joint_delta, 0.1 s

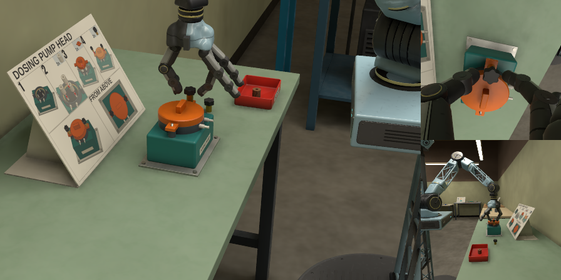R joints -58 36 -66 124 46 49 140, 572 53 152, 0 0 -100, -100 -6 0, 37, tips 0 -31 176, 30 121 160, 0 29 178, -30 117 164. Torso joints 496. Camera 248 1566 856, 15 -86 -48, -98 -19 3

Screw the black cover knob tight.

R531466550501454470294499t500500500i500504497m500500500r500504496 T501
